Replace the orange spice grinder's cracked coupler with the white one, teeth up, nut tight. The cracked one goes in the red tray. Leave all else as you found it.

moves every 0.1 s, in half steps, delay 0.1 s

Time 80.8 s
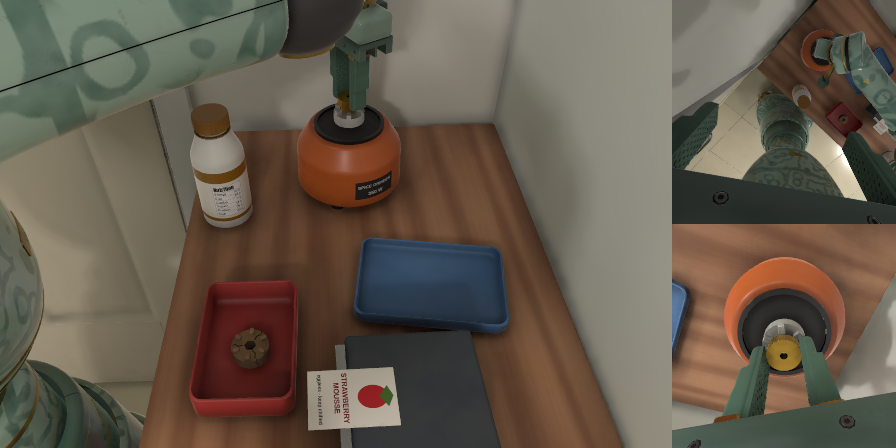C544 R505601412500600500450500587028e494536342 L470483429506600504554500416110e410472414

R498500499500596500500
R498500499501610498500
R498500499501614498500
R498500499500614500500
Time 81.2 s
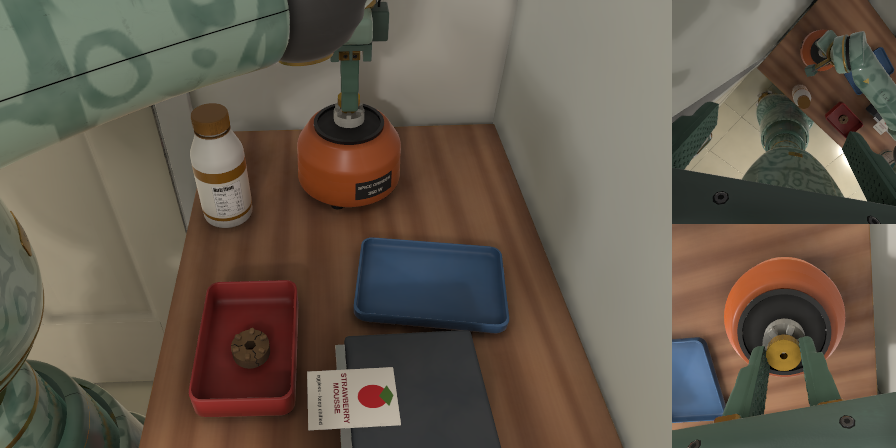C544 R505601412500600500510500599028e494537341 L470483429506600504554500416110e410472414

R498500499500614500500
R497500501500614500500
R497500501501608498500
R499500502501582498500e499516497
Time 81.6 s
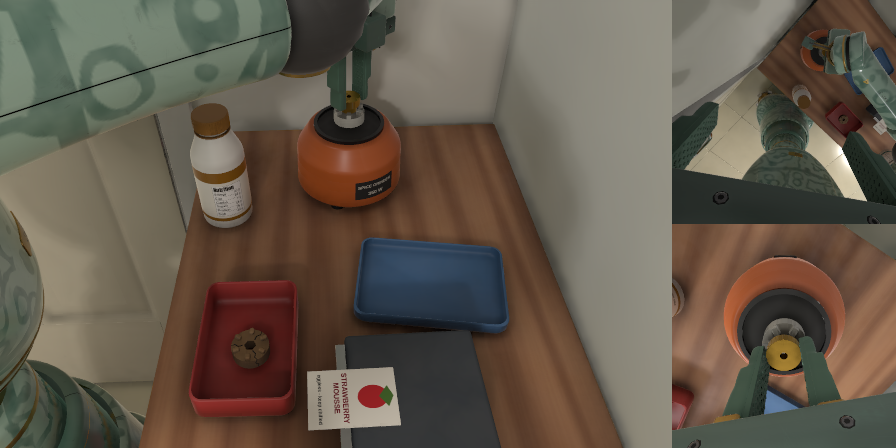C544 R505601412499600500581501559028e494539341 L470483429506600504554500416110e410472414

R499500502500556500500
R499500502500542500500
R500500500501538498500
R500500500501536498500
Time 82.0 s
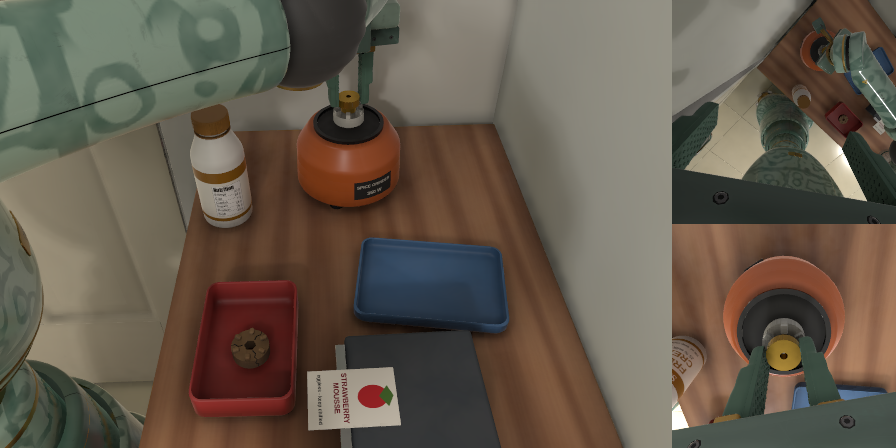C544 R505601412499600500599501515028e494541341 L470483428506600504554500416110e410471414

R500500500501534498500
R500500500501522498500
hold
hold
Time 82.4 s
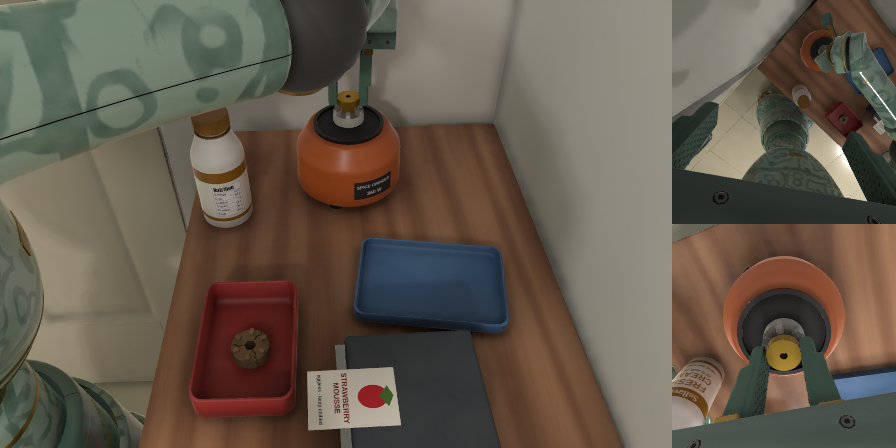C544 R505601412499600500600501492028e494542341 L470483429506600504554500416110e410471414

R500500500501500498510
hold
hold
R500498500
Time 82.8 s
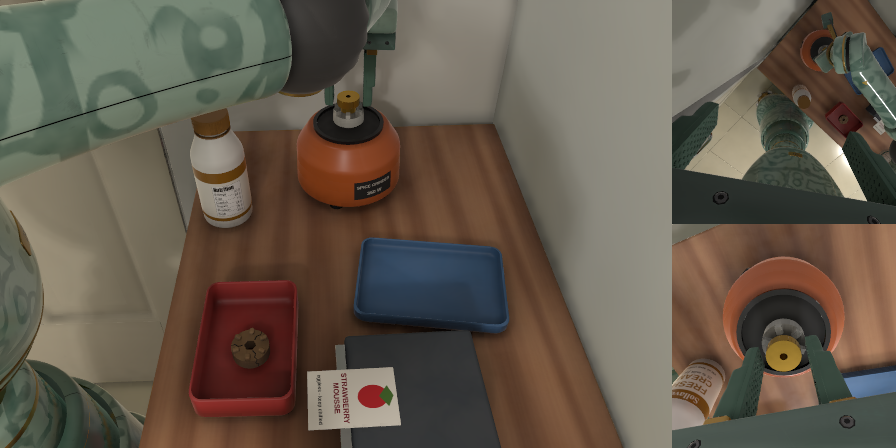C544 R505601412500600500600500491038e494542341 L470483429506600504554500416110e410471414

R500498500500492500500
R500498500500454500500
R498500499499412502500
R498498499499390502500
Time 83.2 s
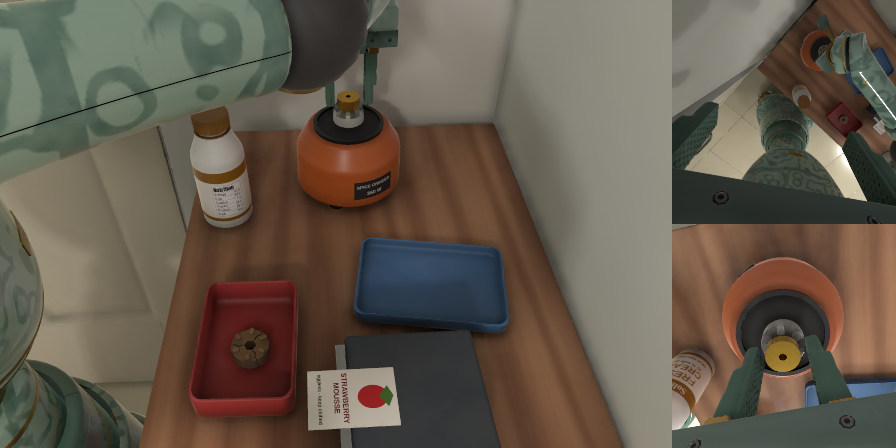C544 R505601412500600500599500513038e494542341 L470483429506600504554500416110e410471414

R500498500500386500500
R500498500500386500500
R498498499499386502500
R498498499499386502500
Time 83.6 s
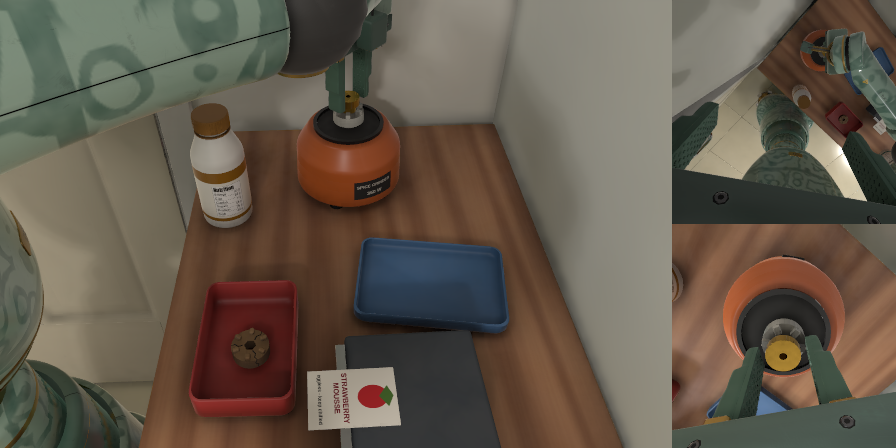C544 R505601412500600500557501582038e494539341 L470483429506600504554500416110e410471414

R498500499500386500500
R500498500500386500500
R501498498499388502500
R500498500499386502500
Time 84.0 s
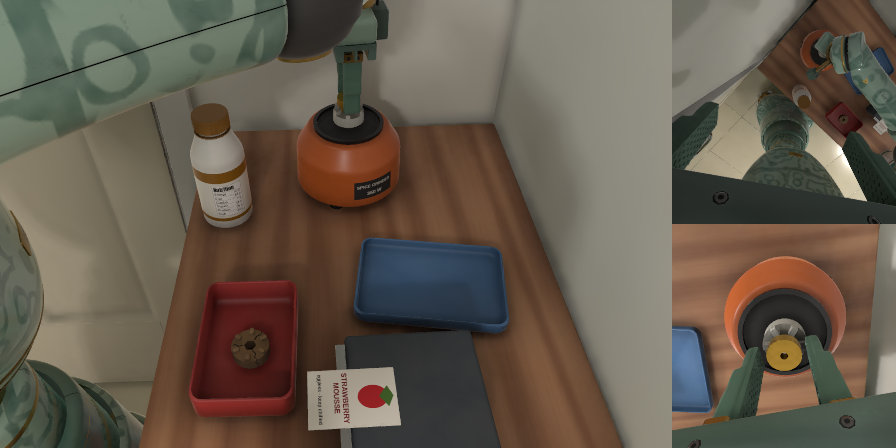C544 R505601412500600499477501597038e494536342 L470483429506600504554500416110e410471414

R498500499500386500500
R498498499500386500500
R500498500499386502500
R500498500499386502500
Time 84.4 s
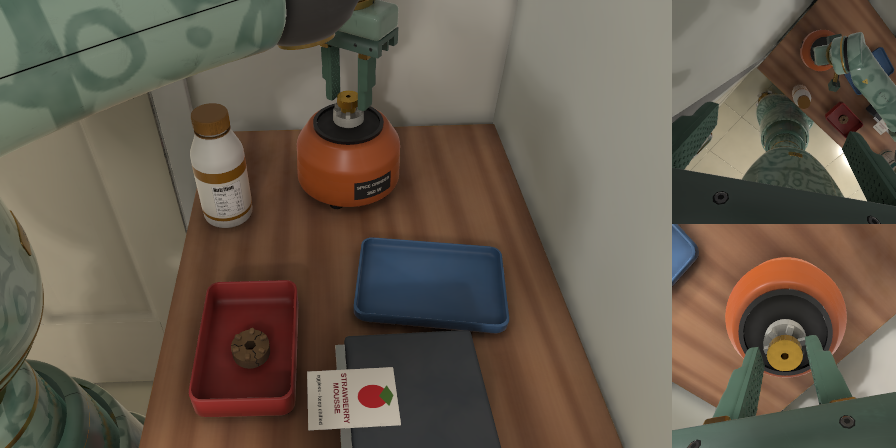C544 R505601412501600499413501548038e494534342 L470483429506600504554500416110e410471414

R500500500500388500500
R501498498500388500500
R499498497499386502500
R498498499499386502500
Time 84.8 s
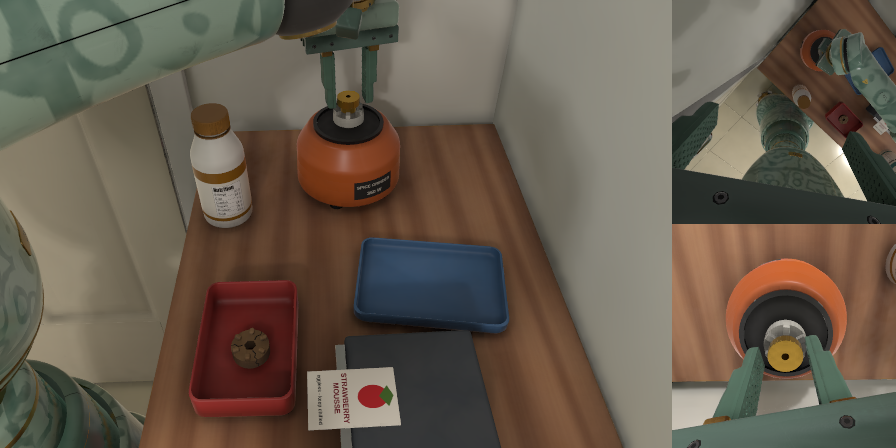C544 R505601412501600500405501468038e494533342 L470483429506600504554500416110e410471414

R498500499499386502500
R498500499499386502500
R500498500499386502500
R500498500500386500500
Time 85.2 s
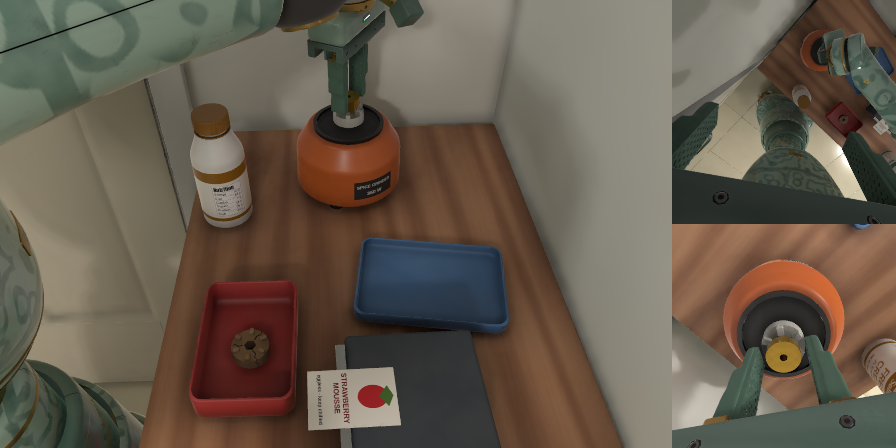C544 R505601412500600500460500408038e494531342 L470483429506600504554500416110e410471414

R500498500500394500500
R498498499499434502500
R498500499499476502500
R500500500500496500500
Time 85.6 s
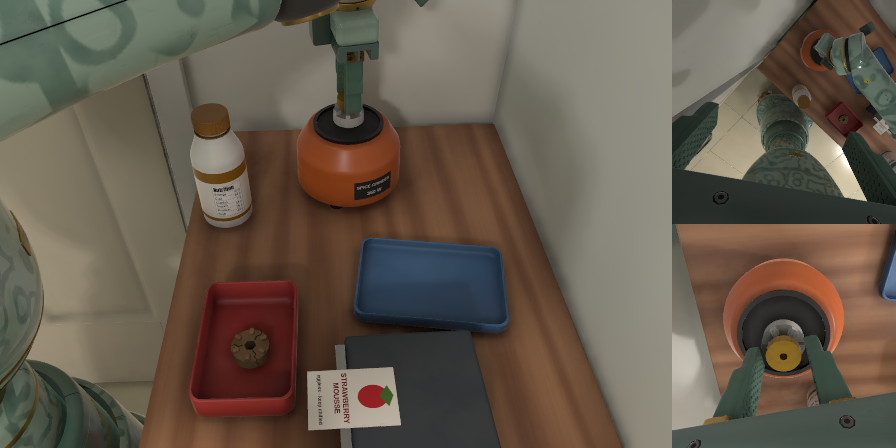C544 R505601412500600501519501402038e493530342 L470483429506600504554500416110e410471414

hold
R498498499500500500486
hold
hold
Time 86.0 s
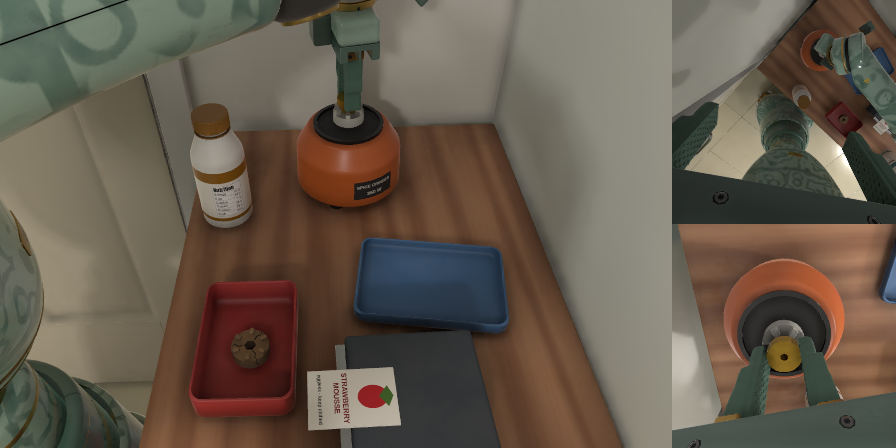C544 R505601412500600501520501402027e493530342 L470483429506600504554500416110e410471414

hold
R498498499500508500496
R498498499500546500500e502506496
R498500499501588498500
R498500499501610498500
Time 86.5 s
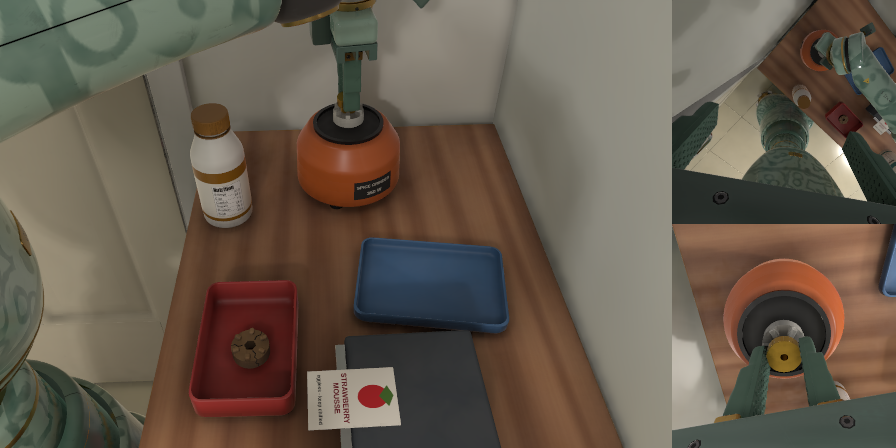C544 R505601412500600500507500400027e494531342 L470483429506600504554500416110e410471414

R498500499501614498500
R500500500501614498500
R500500500501608498500
R500500500501582498500
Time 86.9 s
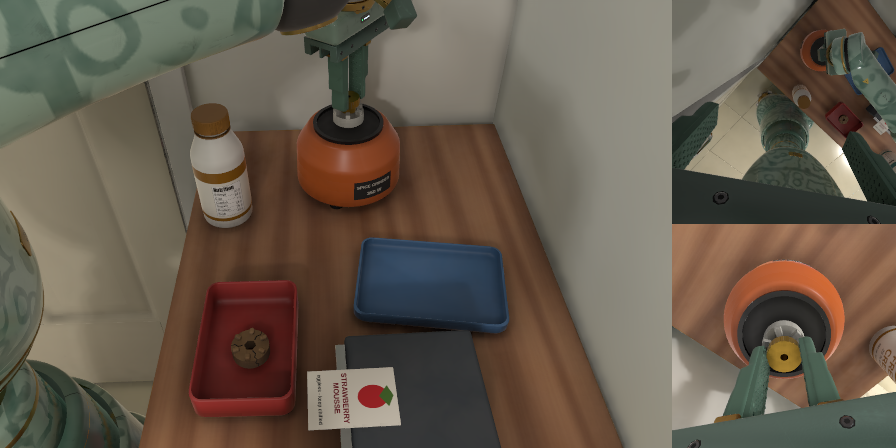C544 R505601412500600500432500427027e494532342 L470483429506600504554500416110e410472414

R500500500501556498500
R500500500501542498500
R500500500501538498500
R500500500501536498500
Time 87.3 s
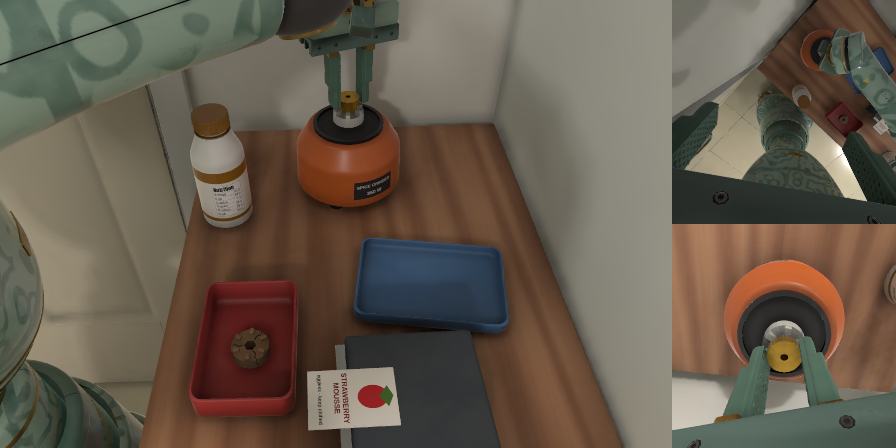C544 R505601412500600499406499467027e494533342 L470483429506600504554500416110e410472414

R500500500501542498500
R500500500501568498500
R500500500500590496500
R500500500500580496500
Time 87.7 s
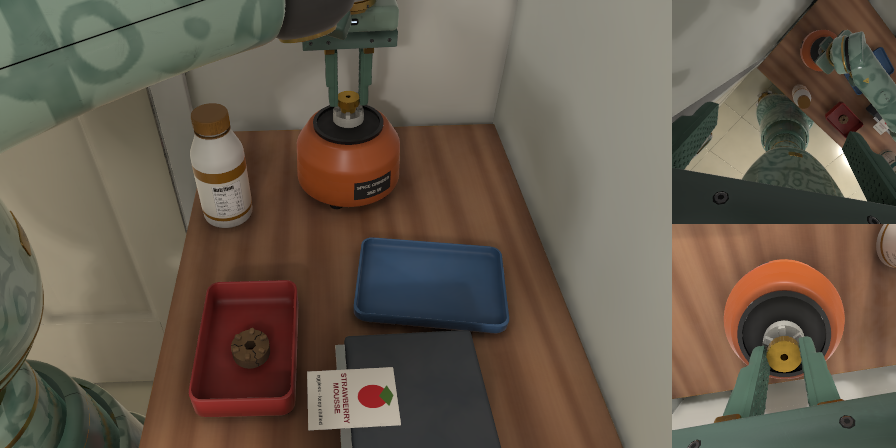C544 R504601412499600500400499503027e494533342 L470483429506600504554500416110e410472414

R500500500501554498500
R502500501501540498500
R502500501501538498500
R502500501501538498500
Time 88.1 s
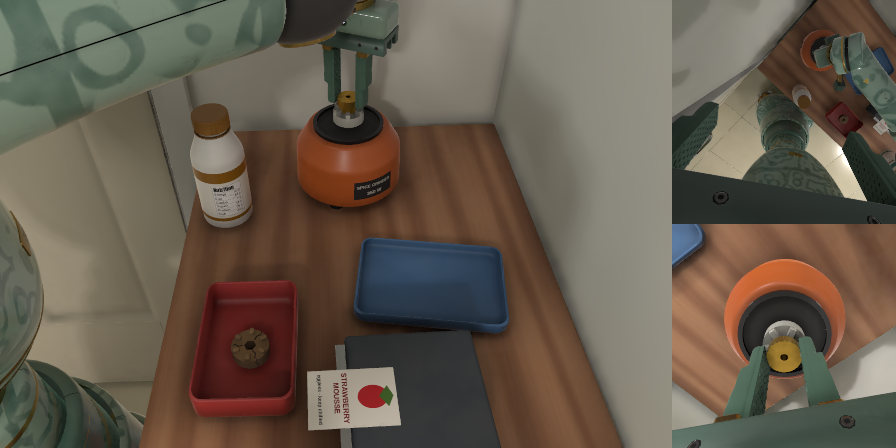C544 R504601412500600500412500547027e494534342 L470483429506600504554500416110e410472414

R502500501499542497500e499512502
R500500500499568497500
R500500500501596498500
R500500500501610498500
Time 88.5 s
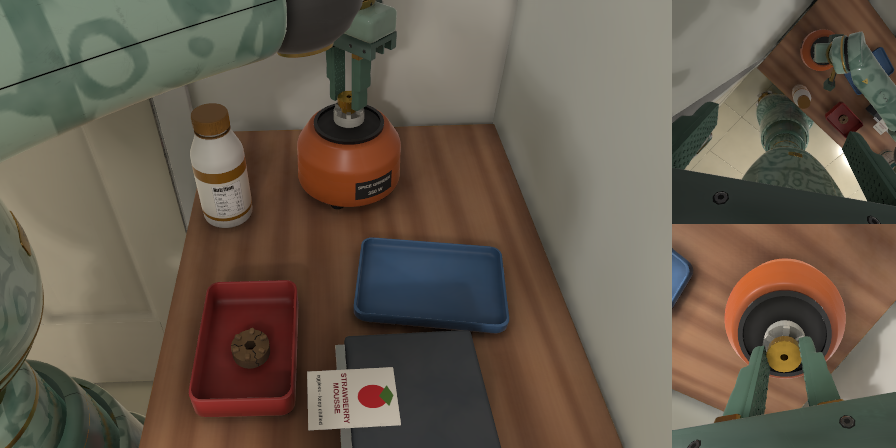C544 R505601412500600499435500576027e494536342 L470483429506600504554500416110e410472414

R500500500501608498500
R500500500501584498500
R500500500500556500500
R500500500500540500500
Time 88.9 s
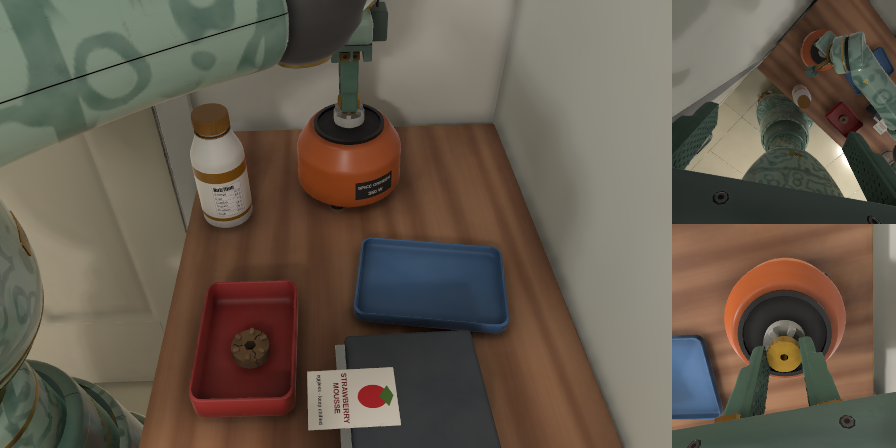C544 R505601412500600500502500600027e494537341 L470483429506600504554500416110e410471414

R500500500500536500500
R500500500500538500500
R500500500500544500500
R498500499501568498500
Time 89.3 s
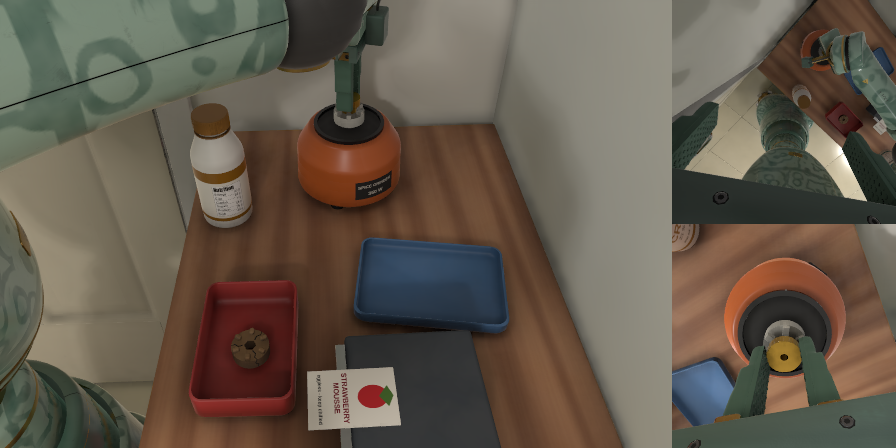C544 R505601412499600500530501595027e494538342 L470483429506600504554500416110e410471414

R498500499501596498500
R498500499501610498500
R498500499500608500500
R498500499500582500500
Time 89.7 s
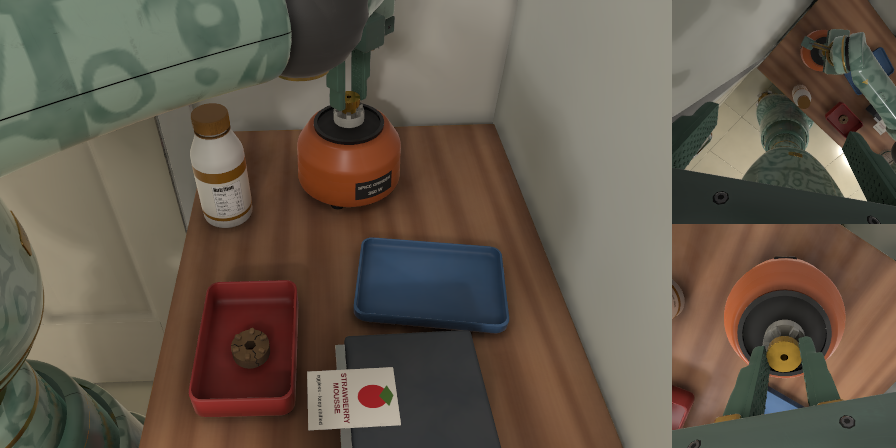C544 R505601412499600500581501559027e494540341 L470484429506600504554500416110e410471414

R498500499501554498500
R498500499501540498500
R498500499500538500500
R498500499500538500500
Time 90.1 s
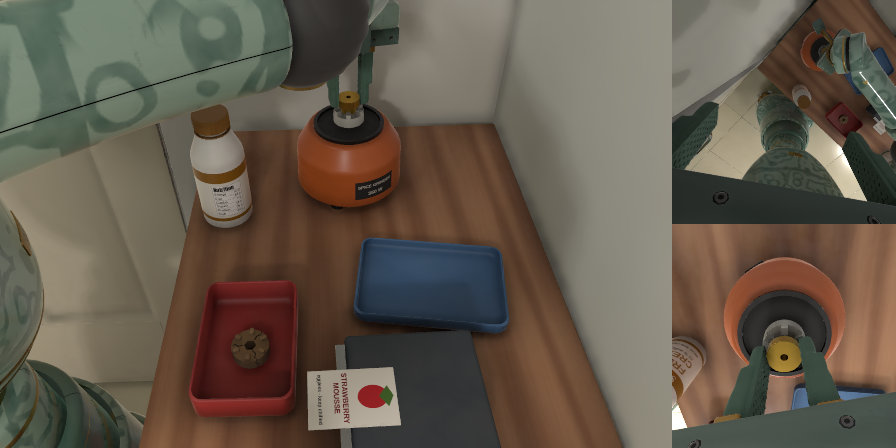C544 R505601412499600500599501515027e495541341 L470483429506600504554500416110e410471414

R498500499500534500500
R498500499501522498500
hold
hold
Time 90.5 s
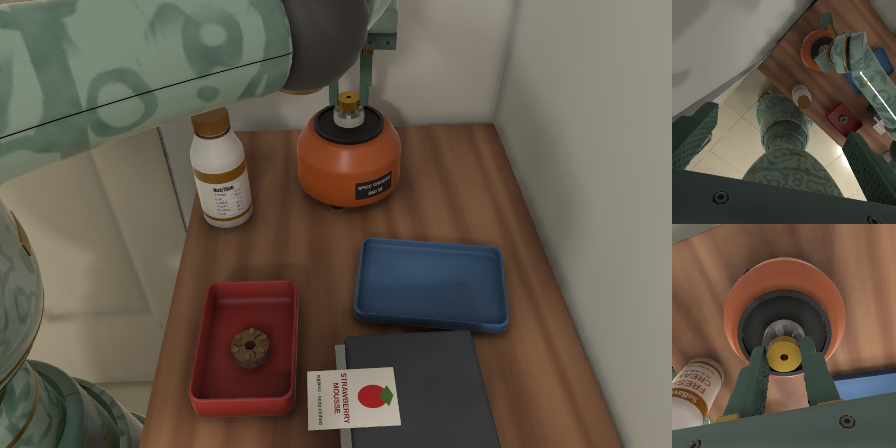C544 R505601412499600500600501492027e495542341 L470483429506600504554500416110e410471414

hold
R498500499500500500511
hold
hold
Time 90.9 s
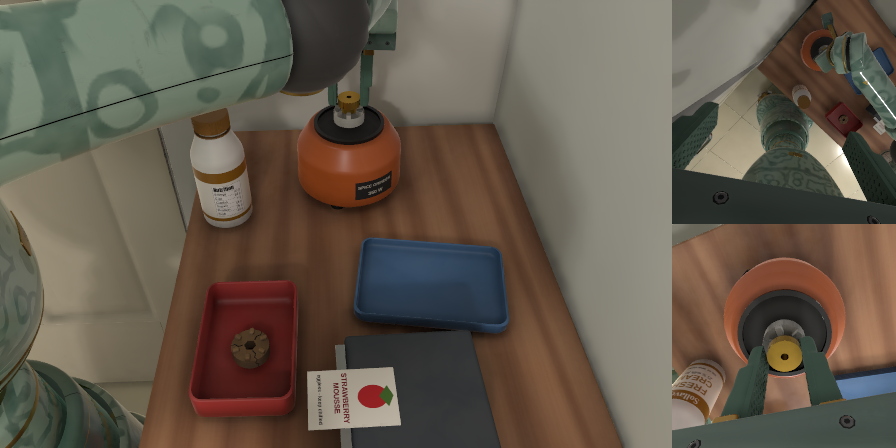C544 R505601412499600501600501491038e495542341 L470484429506600504554500416110e410472414

hold
R500498500500474500500
R500498500500430500500
R498498499500398500500
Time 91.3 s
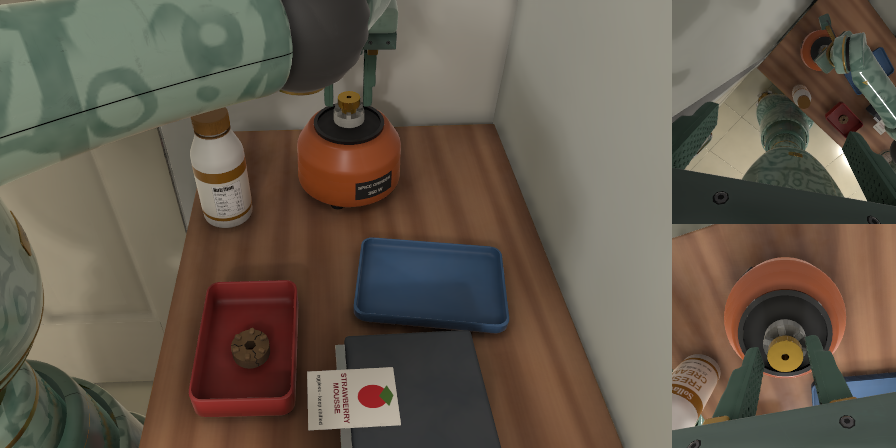C544 R505601412499600501600501505038e495542341 L470483429506600504554500416110e410472414

R498498499500388500500
R500498500498386499500
R500498500500386500500
R500500500499386502500
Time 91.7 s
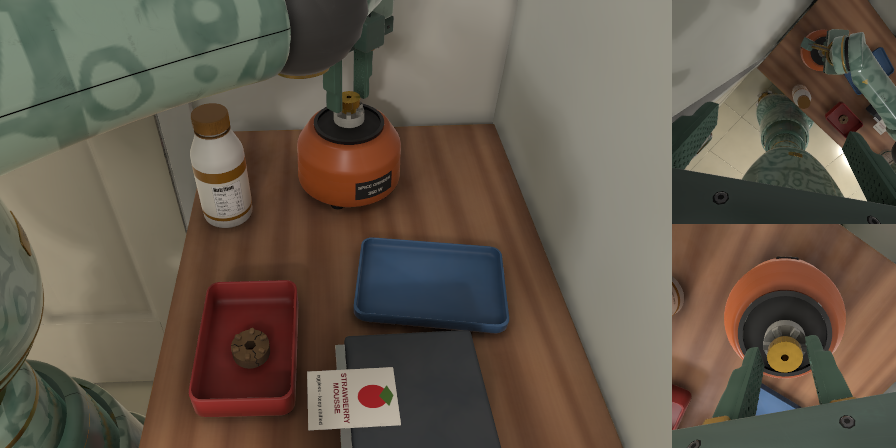C544 R505601412500600500565500576038e494539341 L470483429506600504554500416110e410471414

R499500497499386502500
R498498499500386500500
R500498500500388500500
R500498500500388500500
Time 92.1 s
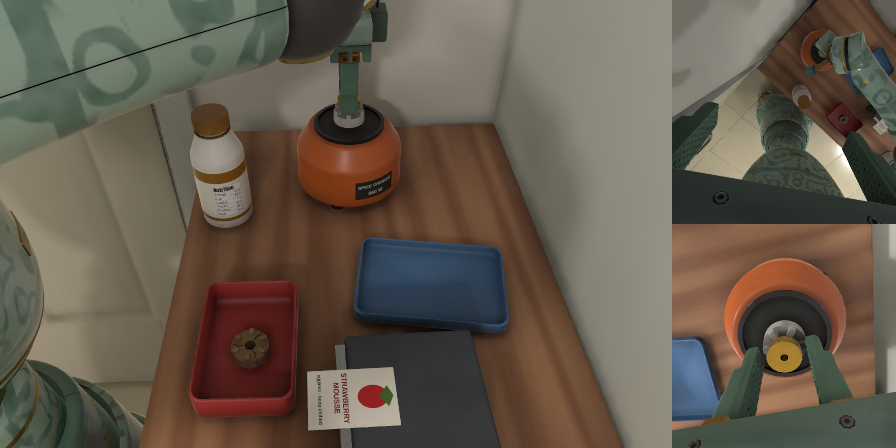C544 R504601412500600500487500599038e494537342 L470483429506600504554500416110e410471414

R498498499499386502500
R498498499499386502500
R500500500500386500500
R500500500500386500500
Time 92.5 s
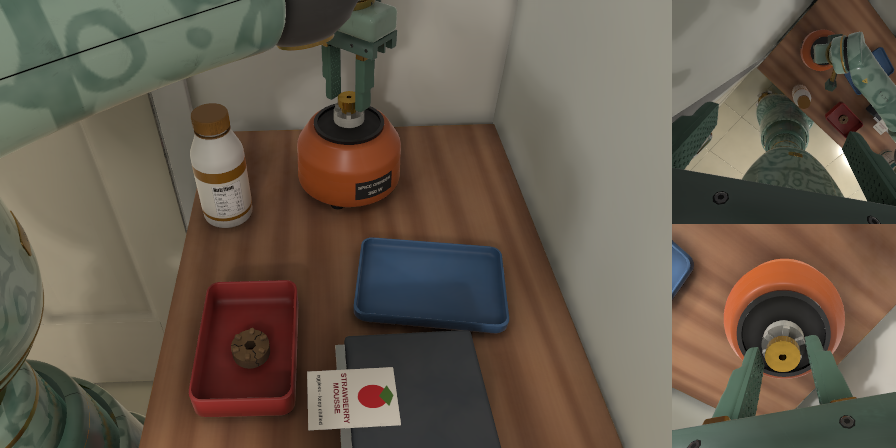C544 R504601412500600499418500558038e494534342 L470483429506600504554500416110e410471414

R500498500500386500500
R500498500499386502500
R501498498499386502500
R498498499499386502500
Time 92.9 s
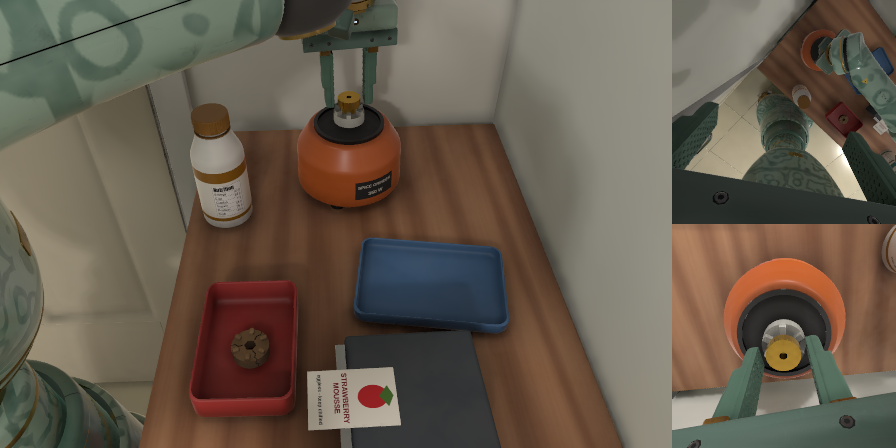C544 R505601412501600500402500478038e494533342 L470483429506600504554500416110e410471414

R498500499500388500500
R498500499500388500500
R500498500499386502500
R500498500499386502500
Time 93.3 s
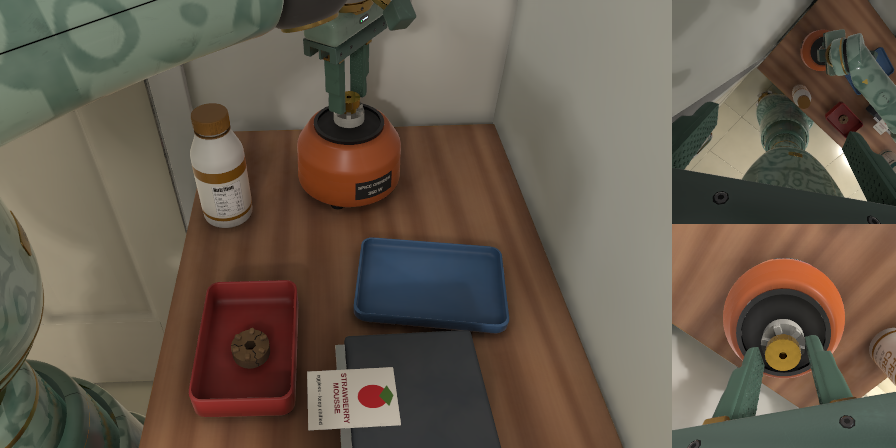C544 R504601412501600500450501413038e494531342 L470483429506600504554500416110e410472414

R500498500499386502500
R498498499500412500500
R498498499500456500500
R499500497500488500500
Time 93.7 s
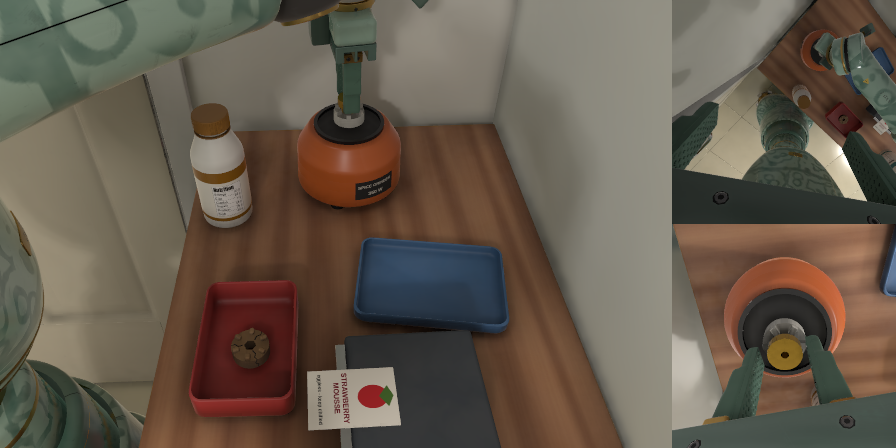C544 R504601412500600501518501402038e493530342 L470483429506600504554500416110e410471414

R500500500
hold
hold
R498498499500500500485
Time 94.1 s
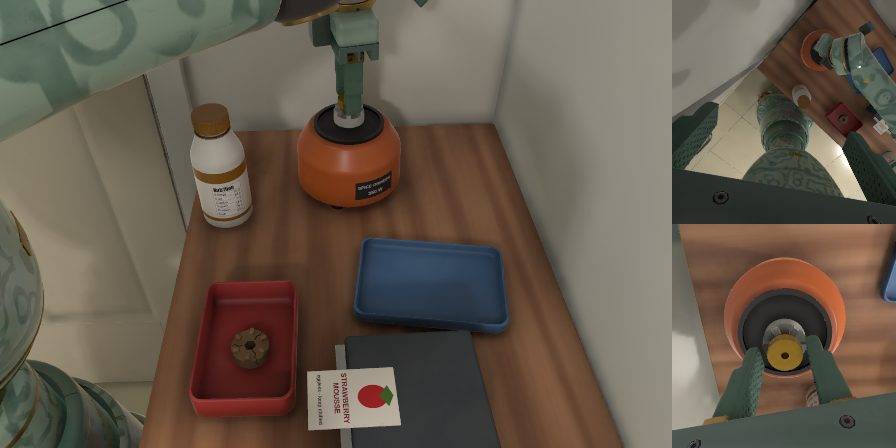C544 R504601412500600501520501402038e493530342 L470483429506600504554500416110e410471414

hold
hold
hold
R498498499500526500495
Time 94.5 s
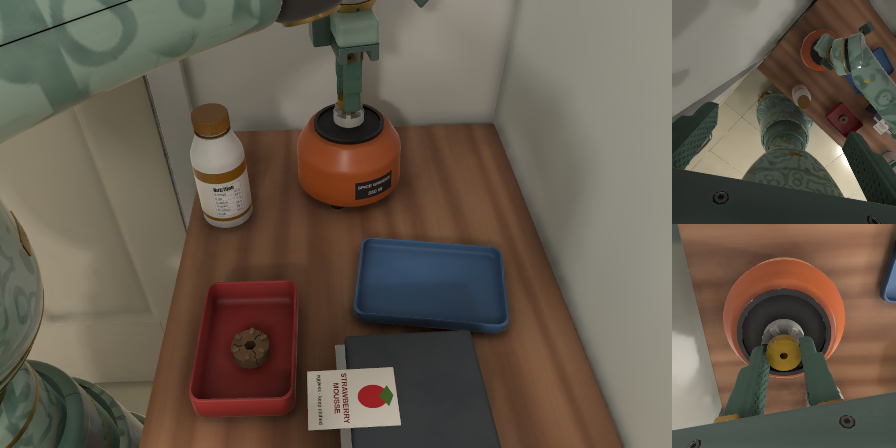C544 R504601412500600501520501402028e494530342 L470483429506600504554500416110e410472414

R500498500500570500500e502512501
R500498500500600500500
R500500500501612498500
R500500500499598497500
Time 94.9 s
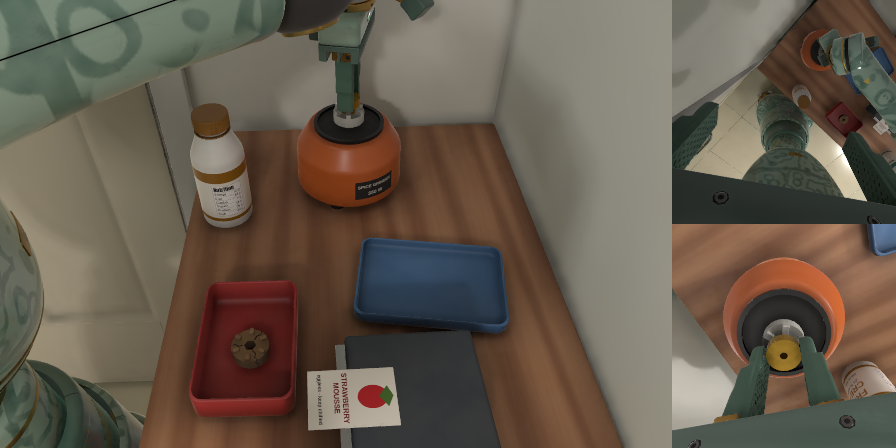C544 R505601412500600501468501405028e494532342 L470483429506600504554500416110e410472414

R500498500500568500500
R500498500500546500500
R498498499500538500500
R498500499501536498500
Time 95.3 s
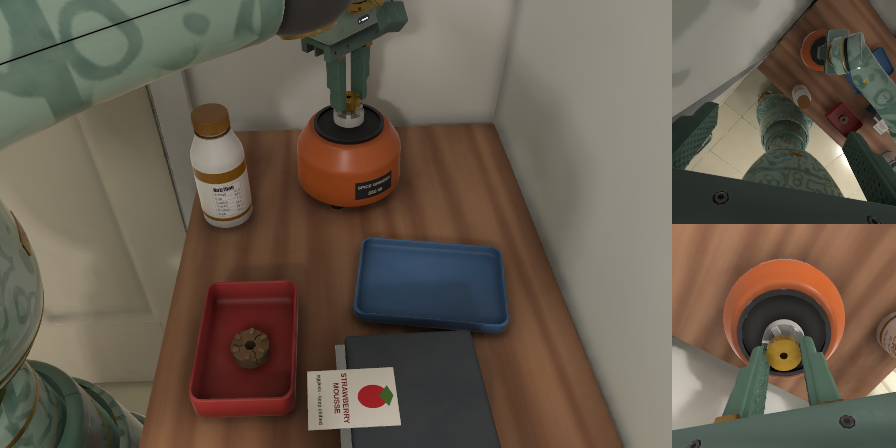C544 R505601412500600500427500431028e494533342 L470483429506600504554500416110e410472414

R500498500500538500500
R500500500501554498500
R498500499501582498500
R500500500501604498500
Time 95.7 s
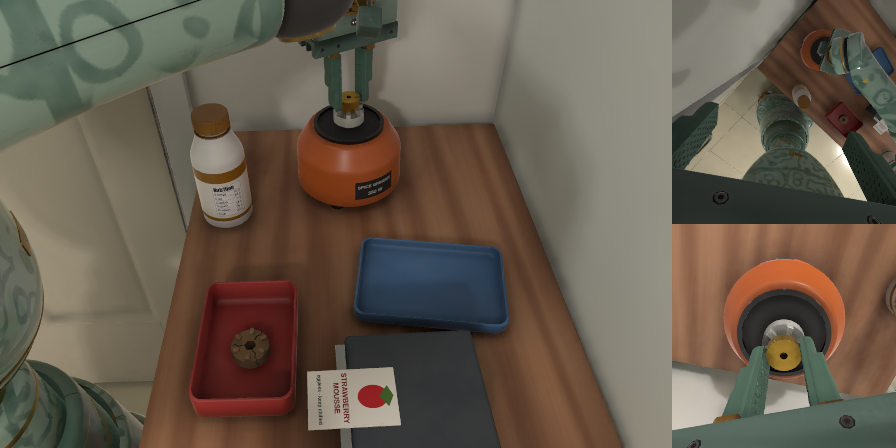C544 R505601412500600500408500462028e494533342 L470483429506600504554500416110e410472414

R498500499501614498500
R498500499501598498500
R498500499501568498500
R500500500501546498500
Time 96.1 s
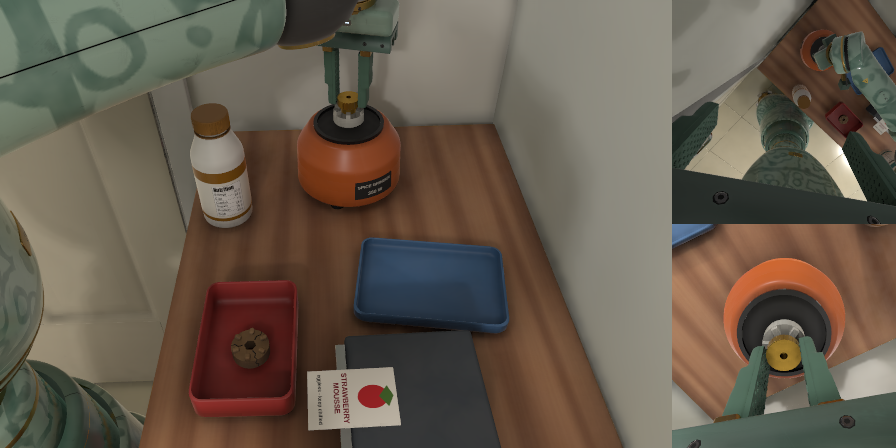C544 R505601412500600500406500533028e494534342 L470483429506600504554500416110e410472414

R498500499499538497500
R498500499498536499500
R498500499498536499500
R498500499501554498500
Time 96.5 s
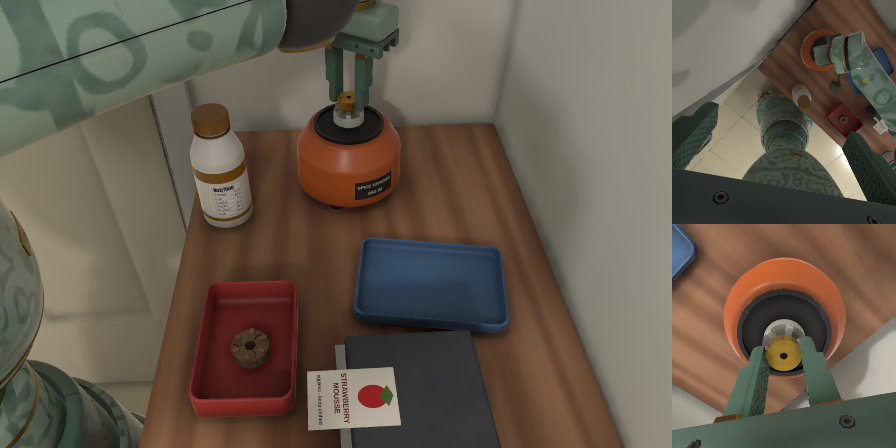C544 R505601412500600499419500559028e494535342 L470483429506600504554500416110e410472414

R498500499501584498500
R498500499498606499500
R498500499500612500500
R498500499500596500500
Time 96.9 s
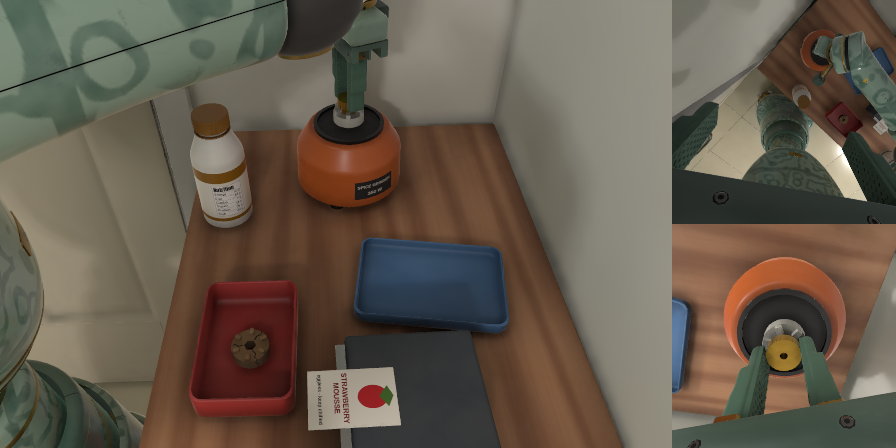C544 R505601412500600500470500595028e494536342 L470483429506600504554500416110e410472414

R498500499498568499500
R498500499500546500500
R498500499500538500500
R498500499498538499500
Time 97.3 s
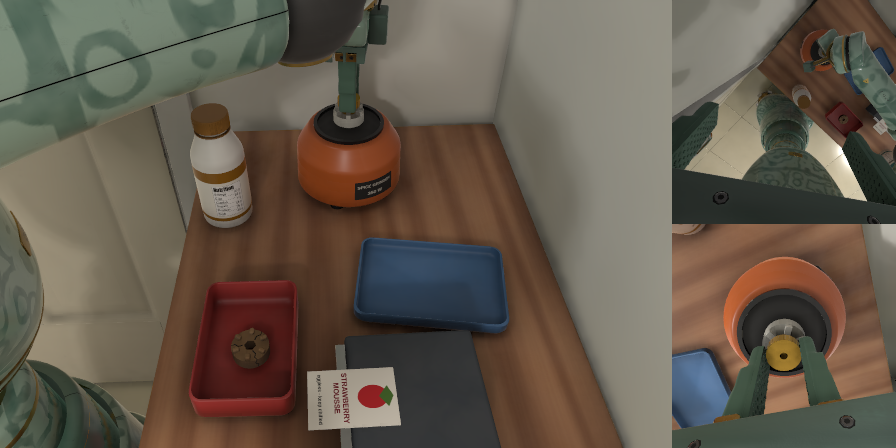C544 R505601412499600500517500599028e494537342 L470483429506600504554500416110e410472414

R497500501500538500500
R499500502500554500500
R499500502500582500500
R500500500501588498500
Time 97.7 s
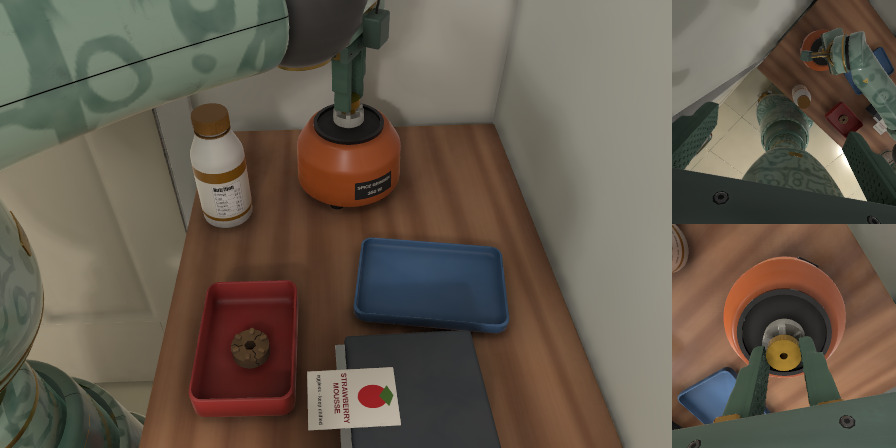C544 R505601412499600500551501586028e494538342 L470483428506600504554500416110e410472414

R500500500501566498500
R499500502500546500500
R499500502500538500500
R499500502501538498500
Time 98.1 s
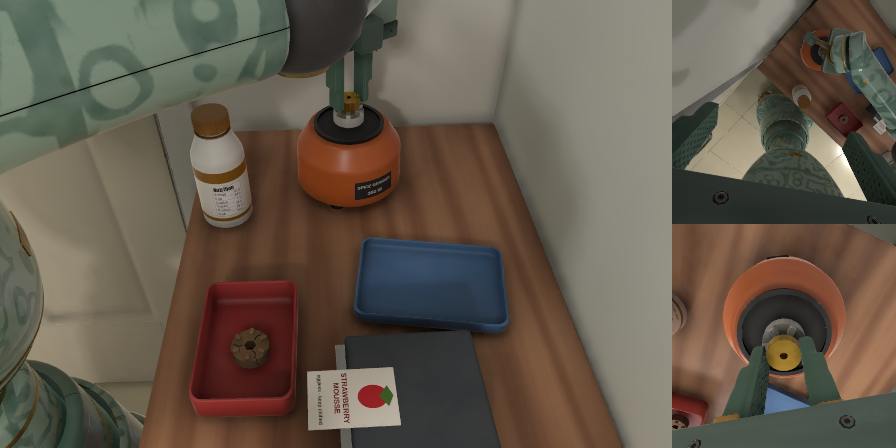C544 R505601412499600500584501554028e494539341 L470483428506600504554500416110e410472414

R500500500501538498500
R502500501501554498500e501514498
R502500501501582498500
R502500501501580498500
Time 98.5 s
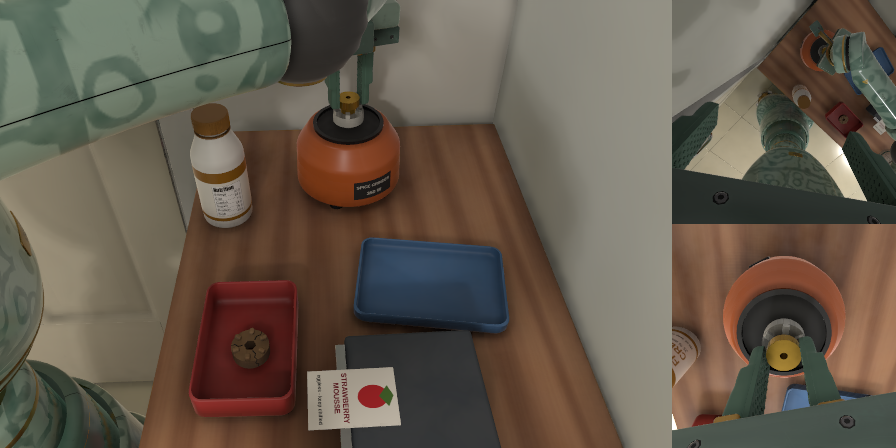C544 R505601412499600500598501520028e494540341 L470483429506600504554500416110e410472414

R501500503501544498500
hold
hold
R502500501501500498510
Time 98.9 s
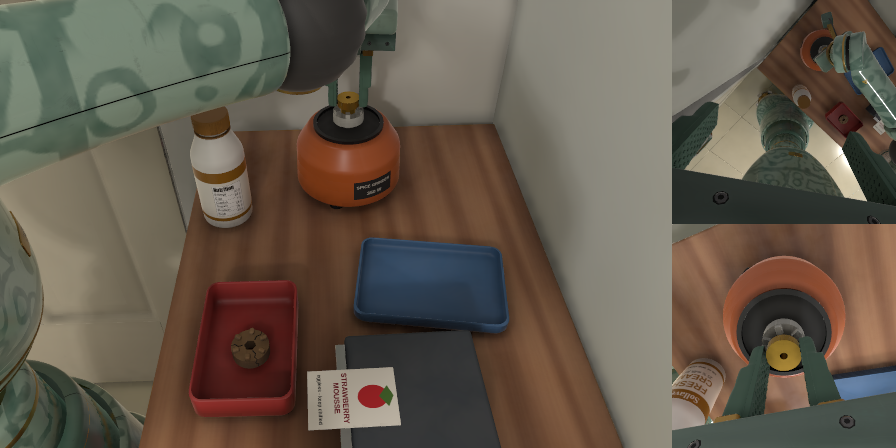C544 R505601412499600500600501491028e494542341 L470483428506600504554500416110e410472414

hold
hold
hold
R498498499500490500500
